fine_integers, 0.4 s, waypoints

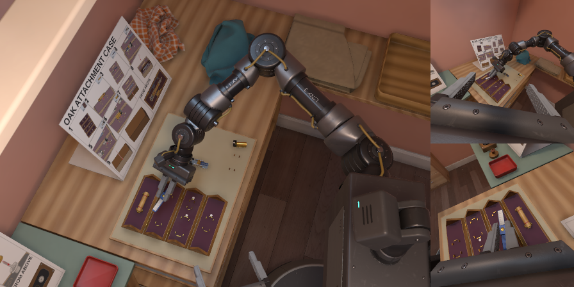R 598 -177 87, 27 62 -74, 91 -40 0, 13. L 387 90 409, 42 -83 -37, -90 -42 -8, 110. Camera 381 379 1461, 6 -48 -88, -99 -15 2
59821,-17727,8664,-21867,-14266,-8515,1303,38685,8987,40900,18406,-12460,13230,11000

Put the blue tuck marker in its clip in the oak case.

59465,-16098,6210,-19924,-16280,-7662,0,38682,8973,40903,18400,-12464,13227,11000
